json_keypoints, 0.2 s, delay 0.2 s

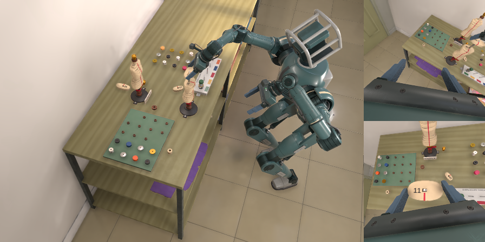R 638 -91 307, 55 -18 -82, -31 -95 0, 84. L 433 258 397, 72 -13 -68, -17 -98 0, 91. Base. Camera 922 1238 1585, -11 -61 -78, -98 18 0
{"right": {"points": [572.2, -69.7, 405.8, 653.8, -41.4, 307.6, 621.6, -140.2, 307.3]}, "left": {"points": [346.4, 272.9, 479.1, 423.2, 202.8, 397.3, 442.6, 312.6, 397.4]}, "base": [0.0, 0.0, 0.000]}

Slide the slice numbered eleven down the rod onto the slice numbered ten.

{"right": {"points": [572.4, -69.8, 359.0, 652.3, -46.1, 260.8, 623.3, -135.4, 260.5]}, "left": {"points": [346.2, 273.1, 479.0, 423.0, 203.0, 397.2, 442.5, 312.8, 397.3]}}
